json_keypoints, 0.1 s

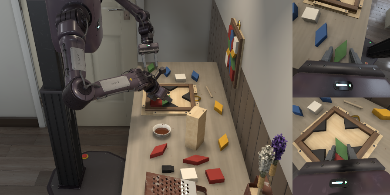R 438 -102 36, 47 48 -74, 72 -70 1, 37. L 351 251 24, 16 -64 -75, -97 -24 0, 54. Base. Camera 433 -1502 939, -5 84 -54, 100 5 -2
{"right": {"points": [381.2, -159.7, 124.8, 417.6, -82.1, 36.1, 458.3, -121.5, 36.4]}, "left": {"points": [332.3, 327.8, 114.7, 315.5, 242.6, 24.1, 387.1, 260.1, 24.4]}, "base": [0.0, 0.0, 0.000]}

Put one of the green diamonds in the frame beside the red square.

{"right": {"points": [381.2, -159.4, 125.2, 414.0, -78.3, 36.5, 461.9, -124.7, 36.9]}, "left": {"points": [331.7, 327.9, 114.8, 335.0, 247.3, 24.3, 367.7, 255.6, 24.4]}, "base": [-0.1, -0.2, 0.000]}
